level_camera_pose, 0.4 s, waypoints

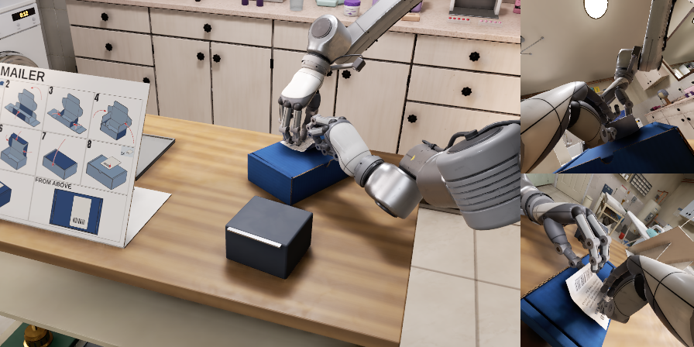R 94 528 1051, -3 100 -4, -64 -5 -77, 14, tips 16 36 132, 25 65 134, 7 67 134, -11 44 65. L 131 505 995, -48 43 76, 37 89 -27, 16, tips 16 -35 134, 26 -67 136, 6 -68 135, -11 -43 71. Base. Camera 1410, 1 51 86, 100 -1 0
R523632513497600496436495423014t500500500i500500500m500500500r500500500 L533626499452543576537589473016t500500500i500500500m500500500r500500500 B500500500

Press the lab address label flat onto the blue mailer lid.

R524636512497600495437495423017t499499501i500503501m500501500r500502498 L533627498456557570546581463013t500497499m500501500r500499500
